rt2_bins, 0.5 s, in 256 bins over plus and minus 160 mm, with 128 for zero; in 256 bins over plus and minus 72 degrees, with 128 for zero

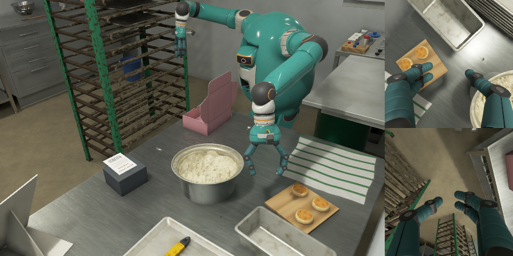R 430 -222 239, 18 1 -98, -8 100 0, 22, tips 0 -20 145, 12 18 146, -12 18 146. L 432 734 166, 5 32 -95, 93 -36 -7, 62, tips 0 40 146, 12 -38 146, -12 -39 146. Base. Camera 860 1380 790, -25 -81 -53, -95 32 -4

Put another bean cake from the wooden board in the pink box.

0 128 128 128 128 128 128 211 128 128 128 128 128 128 128 128 128 73 188 75 125 127 112 129 128 128 128 128 128 128 128 128 128 128 128 128
